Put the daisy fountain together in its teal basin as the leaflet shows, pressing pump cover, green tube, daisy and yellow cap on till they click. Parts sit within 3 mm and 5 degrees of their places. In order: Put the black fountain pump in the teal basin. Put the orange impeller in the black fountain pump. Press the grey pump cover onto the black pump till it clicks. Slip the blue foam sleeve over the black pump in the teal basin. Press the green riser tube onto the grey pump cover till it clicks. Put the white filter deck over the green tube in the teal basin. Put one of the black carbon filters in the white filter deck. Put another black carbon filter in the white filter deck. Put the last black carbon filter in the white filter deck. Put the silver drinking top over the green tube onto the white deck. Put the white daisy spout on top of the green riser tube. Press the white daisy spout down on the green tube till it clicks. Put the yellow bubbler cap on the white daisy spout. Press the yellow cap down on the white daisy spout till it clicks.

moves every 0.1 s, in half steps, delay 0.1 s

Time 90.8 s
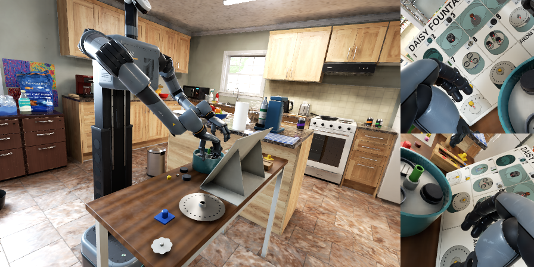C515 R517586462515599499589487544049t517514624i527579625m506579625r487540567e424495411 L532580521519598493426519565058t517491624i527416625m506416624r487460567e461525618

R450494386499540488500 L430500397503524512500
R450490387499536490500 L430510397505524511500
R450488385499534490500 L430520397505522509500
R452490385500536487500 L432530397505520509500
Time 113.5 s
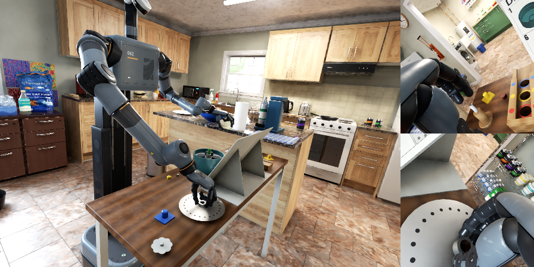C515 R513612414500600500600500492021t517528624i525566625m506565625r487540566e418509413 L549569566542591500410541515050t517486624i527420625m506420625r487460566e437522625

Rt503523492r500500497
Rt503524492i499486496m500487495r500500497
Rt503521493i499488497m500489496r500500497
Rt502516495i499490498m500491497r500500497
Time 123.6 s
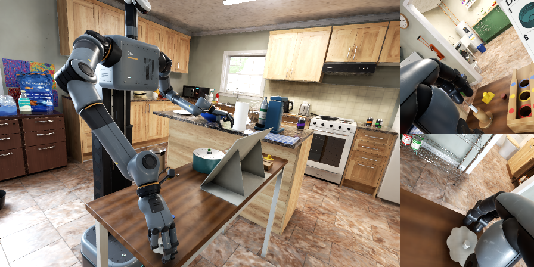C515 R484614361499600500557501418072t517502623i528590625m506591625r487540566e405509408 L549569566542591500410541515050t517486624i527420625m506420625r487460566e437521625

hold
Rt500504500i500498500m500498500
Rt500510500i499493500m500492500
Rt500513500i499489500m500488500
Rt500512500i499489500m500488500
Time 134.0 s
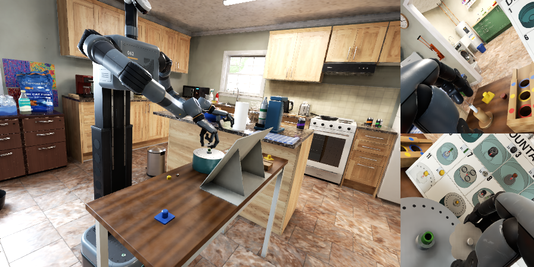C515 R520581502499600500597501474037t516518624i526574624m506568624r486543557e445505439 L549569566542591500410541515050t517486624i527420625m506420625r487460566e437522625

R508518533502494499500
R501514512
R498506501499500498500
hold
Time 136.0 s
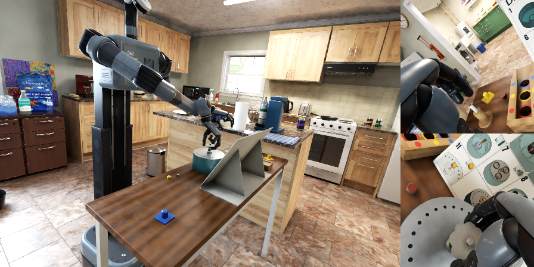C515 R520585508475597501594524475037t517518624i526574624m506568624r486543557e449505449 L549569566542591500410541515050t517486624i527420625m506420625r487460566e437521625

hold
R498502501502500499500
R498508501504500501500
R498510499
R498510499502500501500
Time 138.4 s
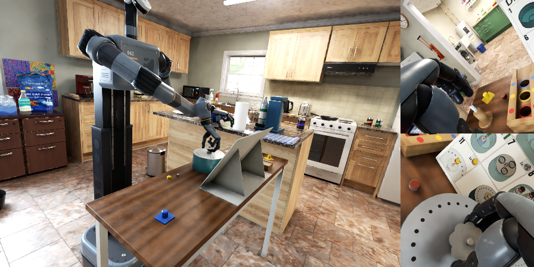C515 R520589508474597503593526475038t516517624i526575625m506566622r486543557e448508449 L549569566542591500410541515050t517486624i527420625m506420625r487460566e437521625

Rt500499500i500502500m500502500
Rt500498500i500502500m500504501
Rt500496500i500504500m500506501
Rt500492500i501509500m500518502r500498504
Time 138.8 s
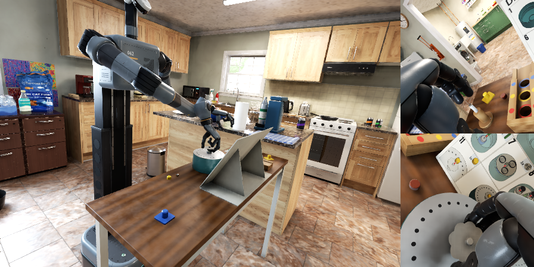C515 R520589508474597503593526475042t516514624i526578625m506567621r486543557e448508449 L549569566542591500410541515050t517486624i527420625m506420625r487460566e437521625

Rt500488500i501513500m500527503r500499505
Rt500487500i501513500m500533502r500499505
Rt501492500m500516500r500499506
Rm500502500
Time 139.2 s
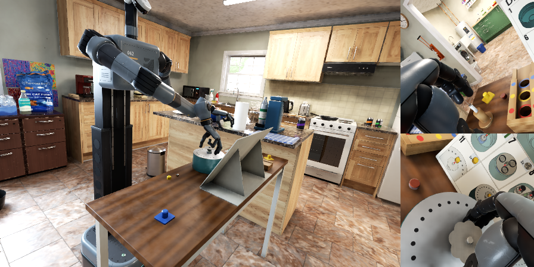C515 R520589508474597503593526475079t516500624i528592625m506598624r487541563e448508449 L549569566542591500410541515050t517486624i527420625m506420625r487460566e437521625

Ri500502500m500496501r500499503
Ri500502500r500500502
Rr500500501
hold
hold
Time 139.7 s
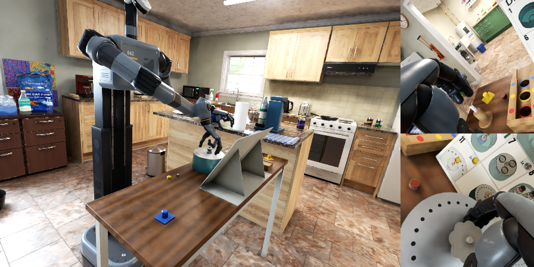C515 R520589508474597503593526475079t517500624i528594625m506594625r487540567e448508449 L549569566542591500410541515050t517486624i527420625m506420625r487460566e437521625

R500484500
R500468500
R500462500
R496464501i500499500
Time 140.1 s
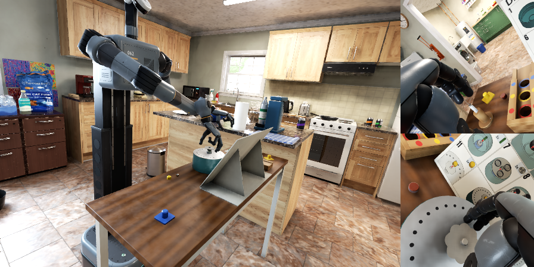C515 R520584508474597503593526475079t517500624i528594625m506594625r487540567e449506447 L549569566542591500410541515050t517486624i527420625m506420625r487460566e437521625

R490468501
R482476501
R471488500
R461500501
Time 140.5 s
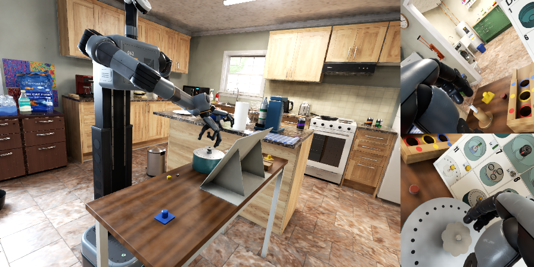C515 R516579508474597503593526475078t517500624i528594625m506594625r487540567e448504443 L549569566542591499410541515050t517486624i527420625m506420625r487460566e437521625

R463508501e491500482
R471510502
R484506501
R494502502
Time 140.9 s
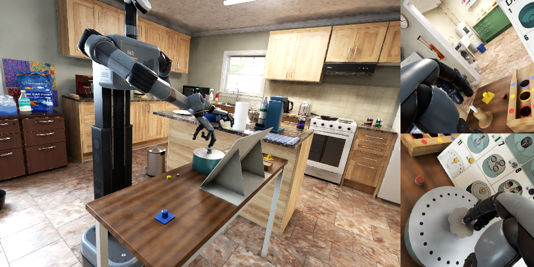C515 R510580508474597503593526475078t517500624i528594625m506594625r487540567e446504441 L549569566542591500410541515050t517486624i527420625m506420625r487460566e437521625

hold
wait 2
R500504500
R500508500
R498510501i500501500
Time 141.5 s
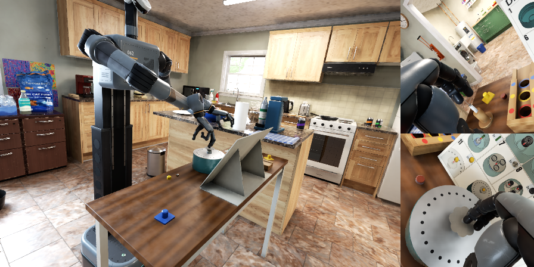C515 R510580508475597503594525475078t517500624i528593625m506594625r487540567e446505441 L549569566542591500410541515050t517486624i527420625m506420625r487460566e437521625

R498512501
R498514499
R498516499i500502499
R498518499i500503499
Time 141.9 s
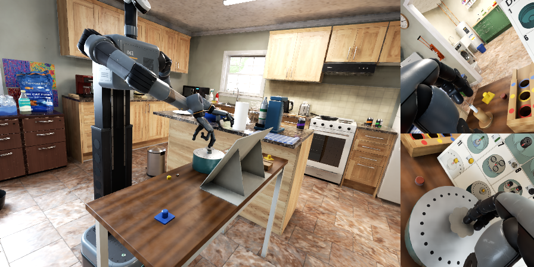C515 R510581508476597503594524475077t517500624i528592625m506594625r487540567e446505441 L549568566542591500410541515050t517486624i527420625m506420625r487460566e437521625

R498520499
R502500499500500500500
R502500499i500504500
hold
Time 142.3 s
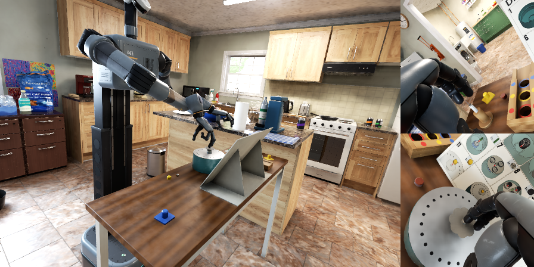C515 R510581508477597503594523475079t517500624i528595624m506594625r487540567e446505440 L549569566542591499410541515050t517486624i527420625m506420625r487460566e437521625

Ri500499501
hold
hold
Ri500499500
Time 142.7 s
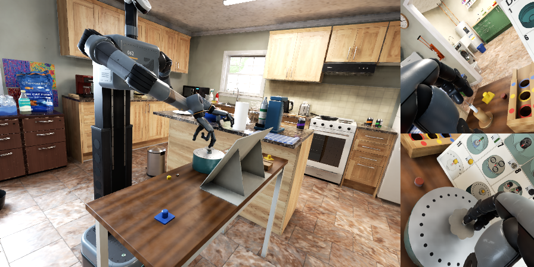C515 R510581508477597503594523475079t517500624i528595625m506594625r487540567e446505441 L549569566542591500410541515050t517486624i527420625m506420625r487460566e437521625

hold
R504500499499500498500t500503500i500497500m500497500
R513496500499500490500i500499500m500499500
R523496500497500484500t500507501i500498501m500497500r500500498
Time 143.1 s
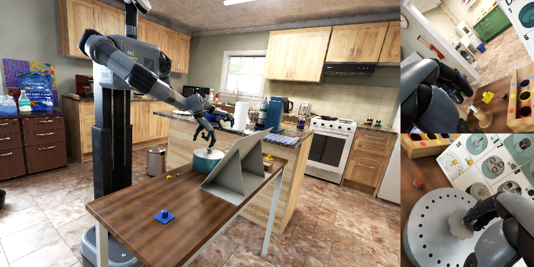C515 R512580508480598503595520475075t517502624i528593625m506593625r487540567e446505441 L549569566542591500410541515050t517486624i527420625m506420625r487460566e437521625

R531502499498500478500t500510501i500496501m500495500r500500497
R533510499497500474500t500499500i500498500m500499500r500500501
R527518500498500478500t500500499i500501500m500499500r500500501
R519526501498500486500t500495499i500501499m500501500r500500502
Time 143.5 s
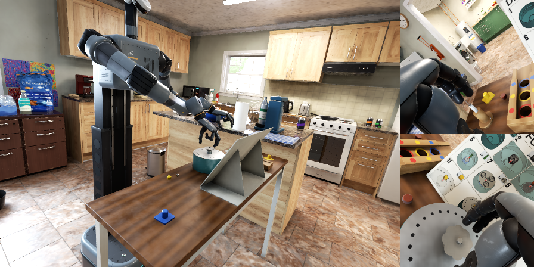C515 R519582508496600500597504475069t517506624i528591625m506590625r487540566e446508442 L549569566542591500410541515050t517486624i527420625m506420625r487460566e437521625

R508530500m500501500
R502526499
R500514500e501500502
hold
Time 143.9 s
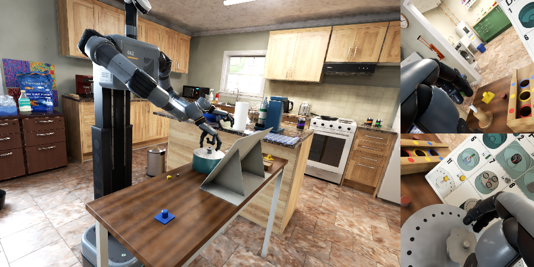C515 R520588508499600500597501475072t517503623i528591625m506591625r487540567e445510445 L549569566542591499410541515050t517486624i527420625m506420625r487460566e437521625

hold
R501498498t500502500i500499500m500499500
R503498497t500507500i499493500m500493500
R504498499t500513500i499488500m500488500
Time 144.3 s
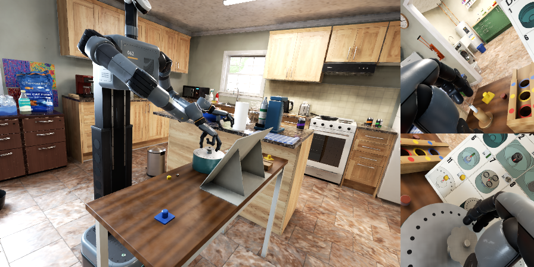C515 R521588508499600500597501475067t517505623i527589625m506589625r487540567e445510444 L549569566542591500410541515050t517486624i527420625m506420625r487460566e437521625

Rt500512500i499488500m500488500
Rt500511500i499488500m500488500
Rt500499500i500499500m500500499
Rt500505500m500500499r500500499
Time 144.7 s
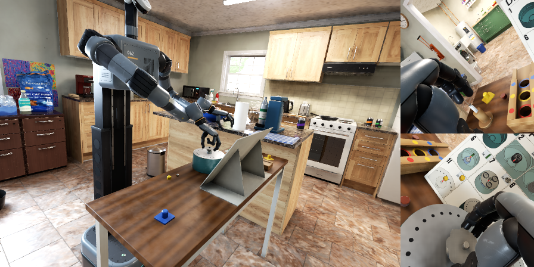C515 R521587508499600500597501475051t517512624i526579625m506579625r487540567e446509445 L549569566542591500410541515050t517486624i527420625m506420625r487460566e437521625

Rt501510499i500498499m500499499r500500497
hold
Rt501510499i500494499m500495499r500500497
Rm500494499r500500497
Rr500500497
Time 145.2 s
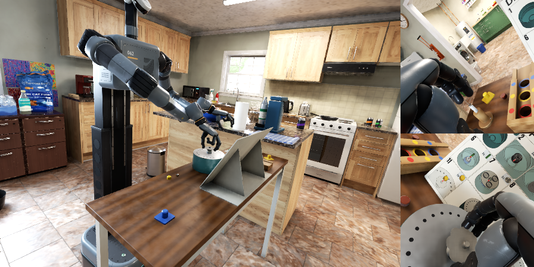C515 R521587508499600500597501475050t517514624i527580624m506580624r487540563e445509445 L549569566542591500410541515050t517486624i527420625m506420625r487460566e437521625

Rr500500497
hold
Rr500501497
hold
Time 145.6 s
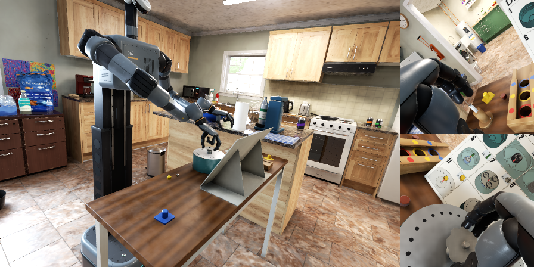C515 R521587508499600500597501475050t517514624i527580624m506579624r487540559e445509445 L549569566542591500410541515050t517486624i527420625m506420625r487460566e437521625

hold
R500498500r500501499
R500496500
R500494500
hold
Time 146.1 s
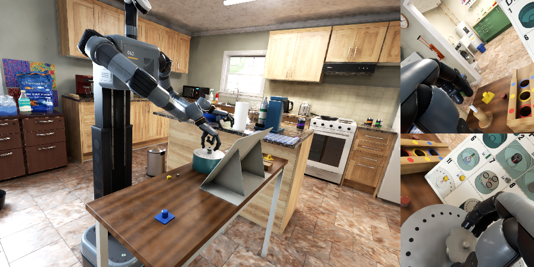C515 R521587508499600500597501475050t517514624i527580624m506579624r487542557e446509444 L549569566542591500410541515050t517486624i527420625m506420625r487460566e437521625

R498496501
hold
hold
hold
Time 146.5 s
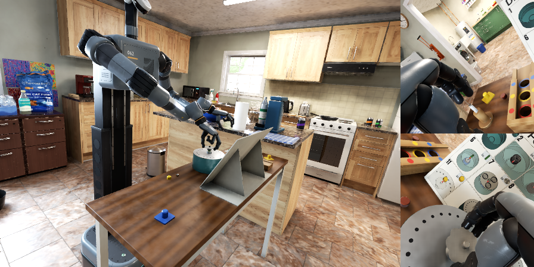C515 R521587508499600500597501475050t517514624i527580624m506579624r487542557e446509444 L549569566542591500410541515050t517486624i527420625m506420625r487460566e437521625

R500500500
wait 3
R500500500
R500502500
hold
hold
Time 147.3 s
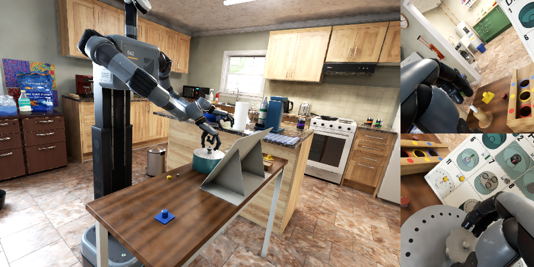C515 R521587508499600500597501475050t517514624i527580624m506579624r487542557e446509445 L549569566542591500410541515050t517486624i527420625m506420625r487460566e437521625

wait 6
R499502498
hold
R500502500
R500502500
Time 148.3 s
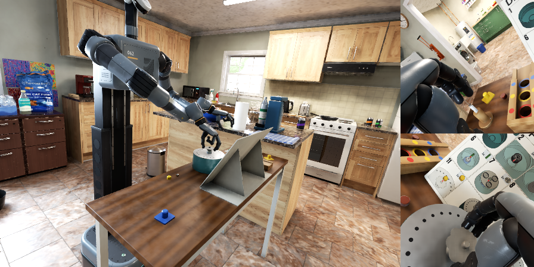C515 R521587508499600500597501475050t517514624i527580624m506579624r487542557e445510445 L549569566542591500410541515050t517486624i527420625m506420625r487460566e437521625

R498502501
R498502501
R498504501
hold
hold
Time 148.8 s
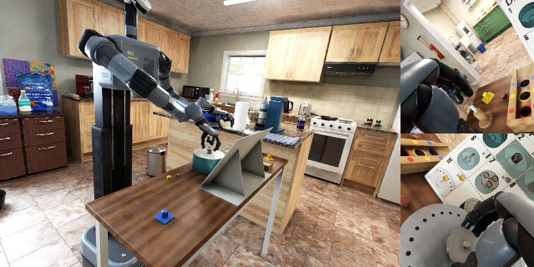C515 R521588508499600500597501475050t517514624i527580624m506579624r487542557e445510445 L549569566542591500410541515050t517486624i527420625m506420625r487460566e437521625

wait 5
R500504500
R500506500
hold
R498506501
hold
hold
hold
R500502500t500505500i500497500m500498500
R500498500t501500500i500500501m500499500
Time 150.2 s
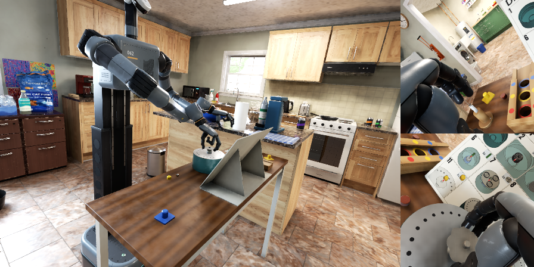C515 R521588508499600500597501475050t517514624i527580624m506579624r487542557e445510445 L549569566542591500410541515050t517486624i527420625m506420625r487460566e437521625

Rt500499500i500501500m500501500
R499498498t500499500i500501500m500502500
R498494501t500498500i500502500m500502500
R498488499499500498500t500497500i500503500m500503500
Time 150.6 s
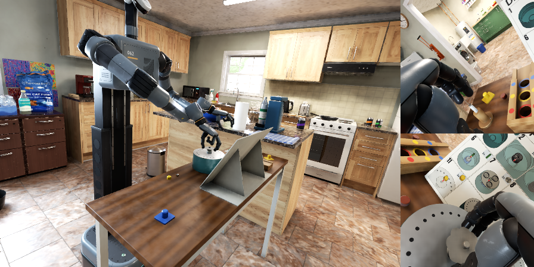C515 R521587508499600500597501475053t517512624i527582624m506581624r487542557e445510444 L549569566542591500410541515050t517486624i527420625m506420625r487460566e437521625

R492472494500500494500t500493500i501507500m500507500r500499503
R483460484502500487500m500507500r500499505
R462472463504498472500r500499505e464498433
R436496444506498457500r500499506e434516417
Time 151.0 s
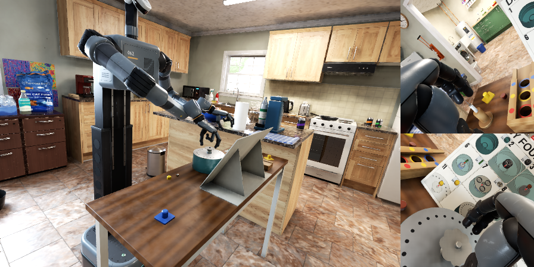C515 R519581506507600501597493475067t517505624i527588625m506588624r487541561e441509435 L549569566542591499410541515050t517486624i527420625m506420625r487460566e437521625

R415520429507498452500e410528414
R402534422504496457500r500500503e402528422
R402540422500496473500e412512434
R404540420497498490500r500500501e422494441
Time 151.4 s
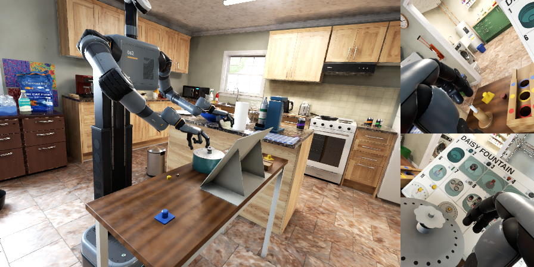C515 R501585490539592504590463477068t517504624i527589625m506589624r487540566e422513418 L549569566542591499410541515050t517486624i527420625m506420625r487460566e437521625

R409538418495498512500e434472444
R414540419494498529500e446458449
R424544426495498541500e463452461
R435550436497498547500e483454472
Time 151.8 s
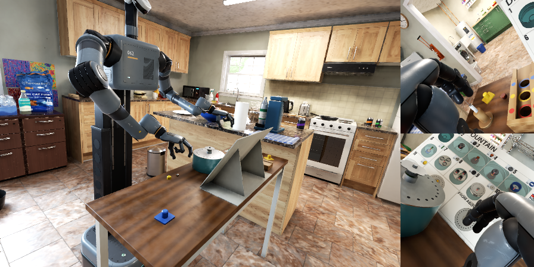C515 R481594472527596501594474479068t517504624i527589625m506589624r487540567e410505408 L549569566542591500410541515050t517486624i527420625m506420625r487460566e437521625

R461552459497498540500e507472490
R487548483498498530500
R499526496499500517500
hold
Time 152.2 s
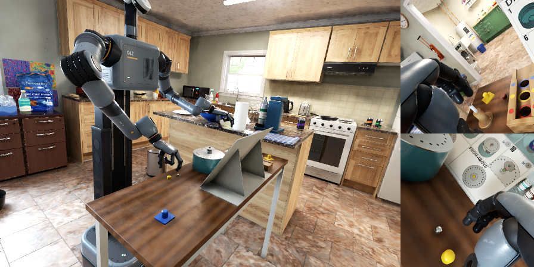C515 R473604465501600500598499481068t517504624i527589625m506589624r487540567e412502407 L549569566542591500410541515050t517486624i527420625m506420625r487460566e437521625

R498500501
hold
R500504500t500503500i500497500m500497500
R502520499t500508500i499491500m500492500
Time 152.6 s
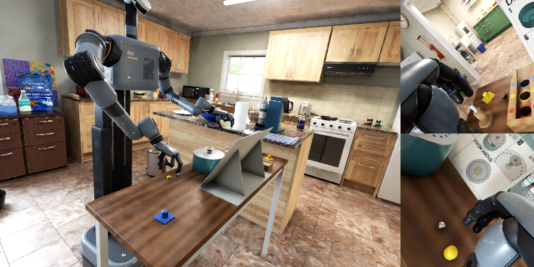C515 R473605465500600500598500480068t517504624i527589625m506589624r487540567e412502407 L549569566542591500410541515050t517486624i527420625m506420625r487460566e437521625

R500538500t500512500i499487500m500488500
R500542500t500511500i499488500m500488500
R500536500t500510500i500495500m500493500e504520513
R499520498t500502500i500495500m500495500
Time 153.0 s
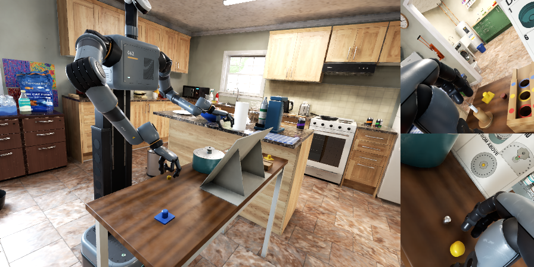C515 R473612465500600500598500480042t517517624i526575625m506576625r487540567e412508410 L549569566542591500410541515050t517486624i527420625m506420625r487460566e437521625

R500506500t500502500m500497500
R500502500500498500500t500500499i500499500m500499500
Rt500505499i500498499m500498499r500500499
Rt500499500i500500501m500500501r500501500
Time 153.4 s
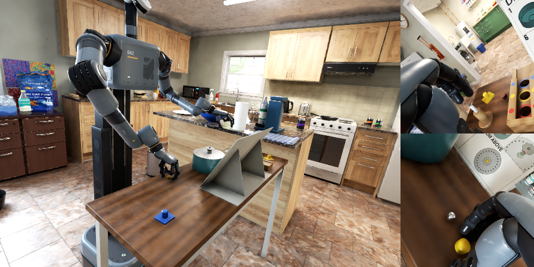C515 R473614465500600500598500481036t517520623i526572625m506572624r487540567e413508410 L549569566542591500410541515050t517486624i527420625m506420625r487460566e437521625

Rt500503500i500498500m500498500r500500499
Ri500497500m500496500r500500501
Rt500504501i499494500m500494500
Rt500503500m500495500
Rt500504500i500495500m500495500
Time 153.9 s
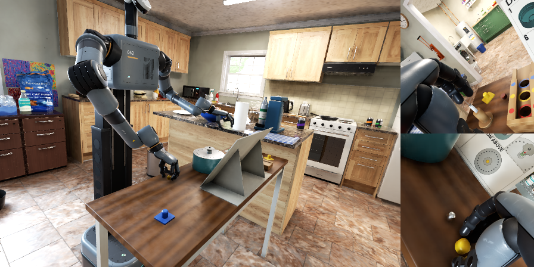C515 R473614465500600500598500481027t517524624i525567625m506567625r487540567e413508410 L549569566542591500410541515050t517486624i527420625m506420625r487460566e437521625

Rt500505500i499494500m500495500
Ri499494500m500495500
Rt500504500i499494500m500495500
Rt500502500m500495500
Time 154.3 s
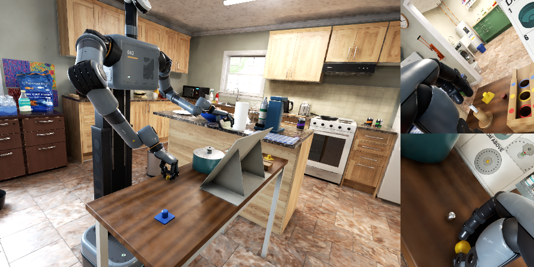C515 R473614465500600500598500481017t517528624i525561625m506561625r487540567e413508410 L549569566542591500410541515050t517486624i527420625m506420625r487460566e437521625

Rm500499499
Rt500507498i500497498m500499498r500500499
Rt501511497i500495498m500497498r500500497
Rt501512497i500494498m500496499
